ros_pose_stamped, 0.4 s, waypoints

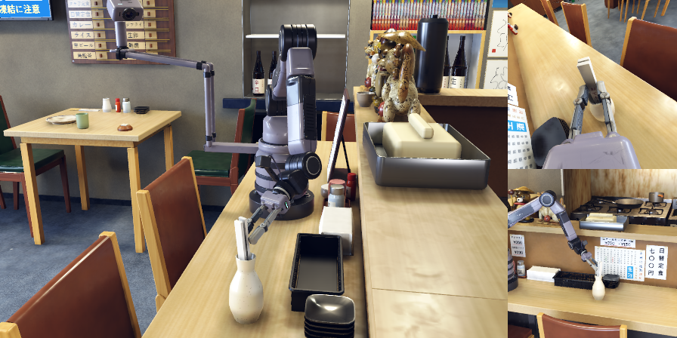R 588 12 918, 77 -44 -47, -49 -87 0, 15. Camera 1449 176 1319, -94 -17 -29, -18 98 -1
pose: {position: {x: 0.5884, y: 0.0122, z: 0.9185}, orientation: {x: 0.829, y: -0.220, z: 0.497, w: 0.131}}
gripper: {position: 0.0149}

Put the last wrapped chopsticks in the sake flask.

pose: {position: {x: 0.5884, y: 0.0121, z: 0.9187}, orientation: {x: 0.828, y: -0.223, z: 0.497, w: 0.133}}
gripper: {position: 0.0301}
